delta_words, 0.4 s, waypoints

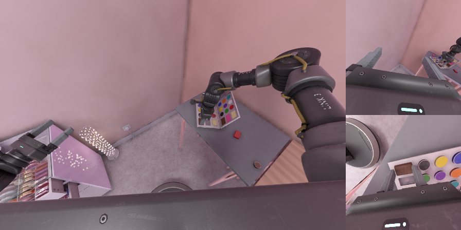R 186 609 430, -5 100 0, 9 0 100, 45. L -453 394 243, 36 7 93, 93 -9 -35, 110. Camera 649, 0 79 61, 100 0 0

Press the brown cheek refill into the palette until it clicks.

R down 5 tipaway 0 close 9 L right 0
